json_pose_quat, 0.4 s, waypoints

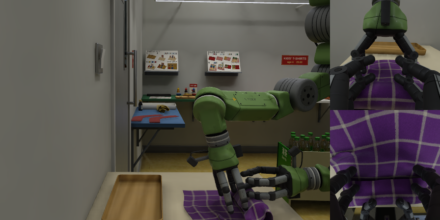R 407 9 33, -26 -1 -97, 3 -100 0, 97, tips 18 -57 147, 18 57 147, -18 57 147, -18 -57 147. L 364 6 70, 100 4 -8, 4 -100 0, 34, tips 18 25 146, 18 -25 146, -18 -25 147, -18 25 147. Base. Camera 592 873 372, -1 -99 -12, -100 1 1
{"right": {"position": [0.407, 0.009, 0.033], "rotation": [0.003, 0.991, 0.017, -0.132], "gripper": 0.097, "thumb": [0.018, -0.057, 0.147], "index": [0.018, 0.057, 0.147], "middle": [-0.018, 0.057, 0.147], "ring": [-0.018, -0.057, 0.147]}, "left": {"position": [0.364, 0.006, 0.070], "rotation": [0.013, -0.736, -0.014, -0.677], "gripper": 0.034, "thumb": [0.018, 0.025, 0.146], "index": [0.018, -0.025, 0.146], "middle": [-0.018, -0.025, 0.147], "ring": [-0.018, 0.025, 0.147]}, "base": [0.000, 0.000, 0.000]}

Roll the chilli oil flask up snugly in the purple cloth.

{"right": {"position": [0.419, 0.009, 0.020], "rotation": [0.002, 0.991, 0.017, -0.131], "gripper": 0.098}, "left": {"position": [0.387, 0.008, 0.068], "rotation": [0.013, -0.736, -0.014, -0.676], "index": [0.018, -0.026, 0.146], "middle": [-0.018, -0.026, 0.147], "ring": [-0.018, 0.026, 0.146]}}
